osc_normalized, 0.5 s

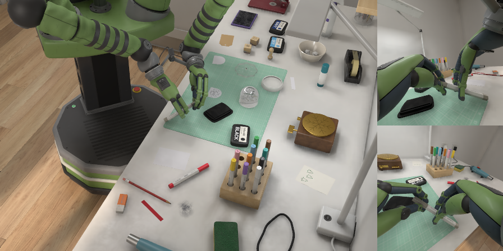R 577 106 45, 10 37 -93, 100 -3 9, 10, tips 14 24 147, 23 49 144, 6 49 144. L 578 157 55, 69 -37 -62, -71 -18 -68, 0, tips 14 -33 147, 23 -54 144, 6 -44 142. Camera 1614 -342 1097, -64 30 -70, 40 92 2

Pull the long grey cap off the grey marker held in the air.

[0.185, -0.013, 0.366, 0.000, 0.000, 0.000, 1.00, 0.000, 0.000, 0.000, -0.001, -0.006, 0.001, -0.001, -0.006, 0.000, 0.179, -0.016, 0.369, 0.000, 0.000, 0.000, 1.00, 0.004, -0.035, -0.009, -0.002, 0.015, -0.009, 0.002, 0.013, -0.006]
